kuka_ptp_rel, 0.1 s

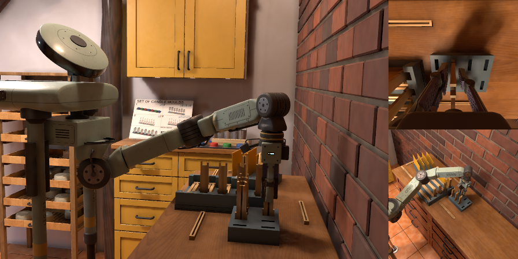R joints -26 113 84 61 73 106 133, 830 -70 102, 0 0 -100, 16 -99 0, 24. Torso joints 610. Base. Camera 1000 -1175 411, -33 93 -12, 94 34 2

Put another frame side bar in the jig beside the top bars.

PTP_REL {A1 -0.44, A2 -0.34, A3 0.07, A4 0.83, A5 0.09, A6 -0.44, A7 -0.28}
